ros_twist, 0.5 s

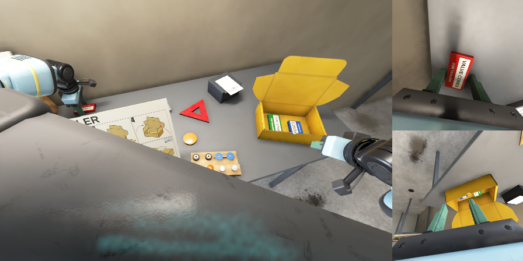R 449 -250 171, 58 1 -82, -1 100 0, 50. L 401 700 18, -1 17 -98, -84 -54 -8, 55. Base. Head 21 56. Camera 112 25 585, 52 20 -83, 35 -94 0

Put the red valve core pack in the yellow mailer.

right_twist: {linear: {x: 0.000, y: 0.000, z: 0.000}, angular: {x: 0.00, y: 0.00, z: 0.00}}
right_gripper: {position: 0.050}
left_twist: {linear: {x: 0.000, y: 0.000, z: 0.000}, angular: {x: 0.00, y: 0.00, z: 0.00}}
left_gripper: {position: 0.050}
cmd_vel: {linear: {x: 0.000, y: 0.000}, angular: {z: 0.000}}
head: {pan: 0.00, tilt: 0.00}
